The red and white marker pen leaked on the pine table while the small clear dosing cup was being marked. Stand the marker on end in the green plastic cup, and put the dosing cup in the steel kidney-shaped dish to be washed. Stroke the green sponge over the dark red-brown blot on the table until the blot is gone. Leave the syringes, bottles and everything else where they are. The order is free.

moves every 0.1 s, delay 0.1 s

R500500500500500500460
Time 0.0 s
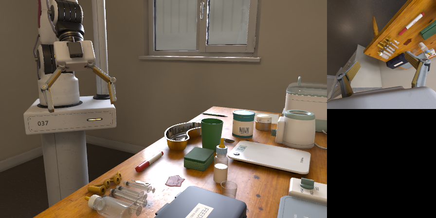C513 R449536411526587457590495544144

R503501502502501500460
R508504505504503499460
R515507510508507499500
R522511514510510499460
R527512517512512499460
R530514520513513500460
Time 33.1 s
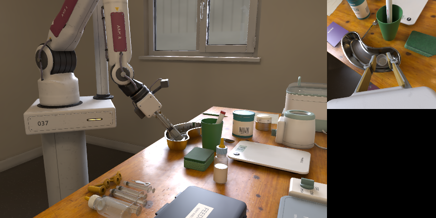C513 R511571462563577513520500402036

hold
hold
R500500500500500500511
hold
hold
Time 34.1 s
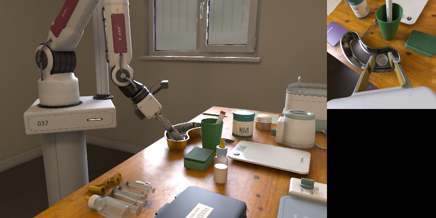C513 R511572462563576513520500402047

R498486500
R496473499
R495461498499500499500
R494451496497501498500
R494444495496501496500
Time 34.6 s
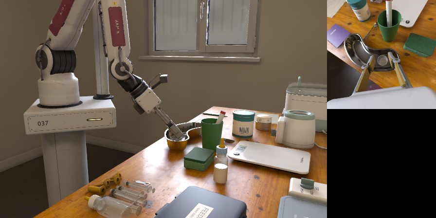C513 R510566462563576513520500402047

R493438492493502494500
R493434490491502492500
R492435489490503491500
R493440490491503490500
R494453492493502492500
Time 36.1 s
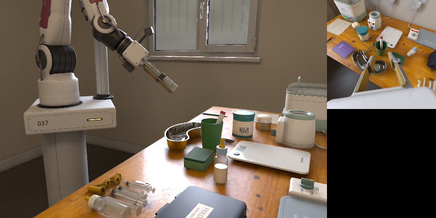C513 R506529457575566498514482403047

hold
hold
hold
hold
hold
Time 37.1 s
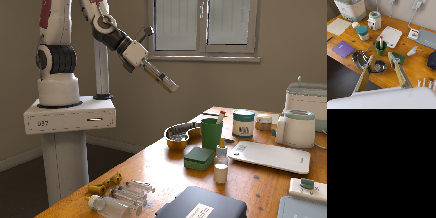C513 R506529457575566498514482403047

done
